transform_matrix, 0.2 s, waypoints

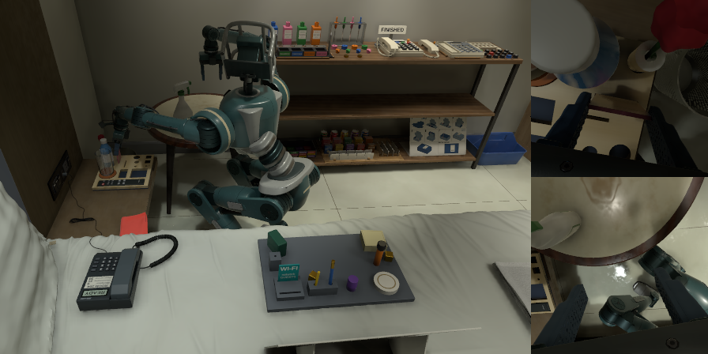R 361 -169 813, 1 0 -100, -67 -74 -1, 72. L 665 215 483, 21 17 -96, 63 -78 0, 59. Base. Camera -832 1229 1547, 43 -69 -59, -84 -55 4
right matrix: 0.743 -0.669 0.012 0.361 -0.670 -0.743 0.003 -0.169 0.007 -0.010 -1.000 0.813; gripper: 0.072
left matrix: 0.748 0.632 0.206 0.665 0.607 -0.775 0.173 0.215 0.269 -0.004 -0.963 0.483; gripper: 0.059
base: 0.000 0.000 0.000

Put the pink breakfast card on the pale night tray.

right matrix: 0.743 -0.670 0.011 0.362 -0.670 -0.743 0.003 -0.169 0.007 -0.010 -1.000 0.813
left matrix: 0.748 0.632 0.205 0.665 0.607 -0.775 0.173 0.215 0.269 -0.005 -0.963 0.482; gripper: 0.065
